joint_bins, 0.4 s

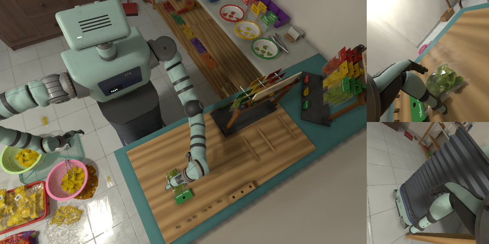R joints -20 99 -47 123 -75 35 38, 63 -379 695, 1 0 -100, -50 87 -1, 81, tips 13 -10 103, 18 89 104, 3 90 105. L joints 67 16 -29 56 -138 96 92, 584 8 823, 0 0 -100, 3 100 0, 81, tips 13 13 102, 17 -88 105, 3 -92 104. Torso joints 203. Base. Camera 663 -43 1749, -33 24 -91, 51 86 4

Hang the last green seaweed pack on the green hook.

128 128 128 128 128 128 128 255 128 128 128 128 128 128 128 128 128 126 125 128 120 129 121 123 247 128 123 129 128 132 129 128 131 128 128 128 128 128
